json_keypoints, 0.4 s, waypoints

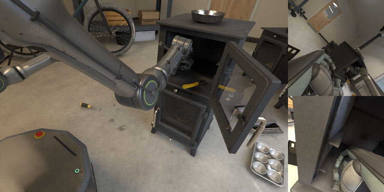R 812 -265 509, 9 21 -97, 100 -1 9, 7, tips 18 38 128, 25 72 129, 8 53 90, -11 49 80, -25 48 72. L 580 72 603, 0 -100 0, -100 0 1, 19, tips 20 -30 128, 20 -82 130, 7 -51 88, -12 -48 78, -26 -47 71. Camera 55 -580 921, 66 46 -59, 59 -81 3
{"right": {"points": [801.1, -290.8, 625.4, 798.4, -265.2, 507.4, 825.2, -265.5, 509.8], "thumb": [18.0, 37.8, 128.0], "index": [24.5, 72.0, 129.2], "middle": [7.6, 53.1, 90.3], "ring": [-11.3, 48.8, 80.4], "little": [-25.3, 47.9, 72.1]}, "left": {"points": [580.4, 192.1, 602.7, 560.9, 72.0, 602.7, 600.1, 72.1, 602.5], "thumb": [20.2, -29.6, 128.1], "index": [20.3, -82.0, 129.5], "middle": [7.5, -51.4, 88.1], "ring": [-11.8, -47.7, 78.5], "little": [-25.7, -46.8, 70.7]}}

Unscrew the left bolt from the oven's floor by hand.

{"right": {"points": [800.8, -291.0, 625.3, 801.5, -265.5, 507.6, 821.4, -265.7, 509.4], "thumb": [21.2, 49.1, 124.8], "index": [22.7, 60.0, 125.9], "middle": [7.6, 52.7, 89.9], "ring": [-11.3, 48.8, 80.6], "little": [-25.1, 47.9, 71.7]}, "left": {"points": [580.3, 191.9, 602.6, 560.5, 71.9, 602.5, 600.1, 71.9, 602.3], "thumb": [20.0, -29.6, 128.0], "index": [19.9, -81.8, 129.3], "middle": [7.5, -51.4, 87.9], "ring": [-11.9, -47.5, 77.7], "little": [-25.5, -46.6, 69.9]}}
